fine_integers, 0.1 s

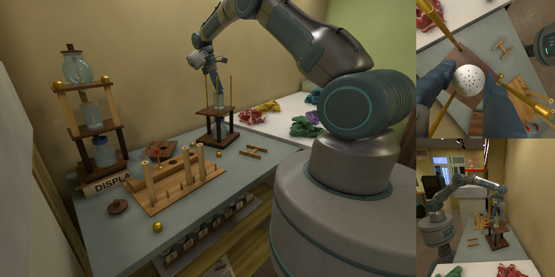R 660 63 276, -23 -23 -95, -89 45 11, 58. Base. Camera -227 411 453, 87 -27 -41, -32 -95 -6
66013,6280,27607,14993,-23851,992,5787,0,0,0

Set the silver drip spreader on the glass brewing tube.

65965,6335,27578,14989,-23848,994,7001,5,3,0
